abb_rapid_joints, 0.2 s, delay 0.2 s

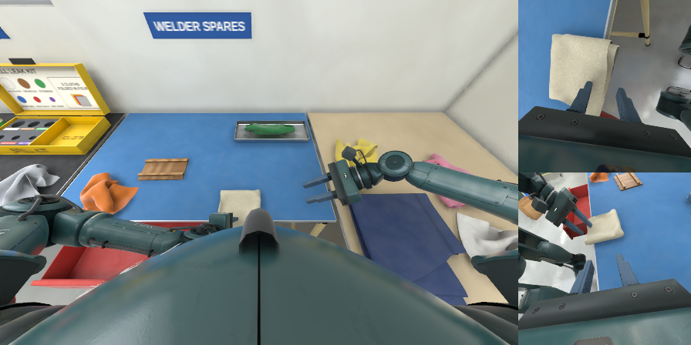R joints 49 68 -73 114 122 -44 -74, 370 -144 910, 1 82 -57, 100 -1 1, 41. L joints 49 41 -103 134 6 -79 11, 302 77 810, 51 -21 -84, -86 0 -52, 44. Torso joints 415. Base. Head 0 52. Camera 105 0 1336, 62 0 -78, 0 -100 0
T_ROB_R: MoveAbsJ [48.6,68.4,-73.0,113.8,121.7,-44.1,-73.7], vmax, fine, tool0;
T_ROB_R: g_MoveTo 40.8;
T_ROB_L: MoveAbsJ [48.8,40.9,-103.4,134.1,6.3,-78.8,10.6], vmax, fine, tool0;
T_ROB_L: g_MoveTo 44.1;
Set_torso [415.0];
Set_base [0.0,0.0,0.0];
Set_head [0.0,51.5];

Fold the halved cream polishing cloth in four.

T_ROB_L: MoveAbsJ [49.2,40.9,-103.0,133.3,7.2,-78.0,10.2], vmax, fine, tool0;
T_ROB_L: g_MoveTo 29.1;
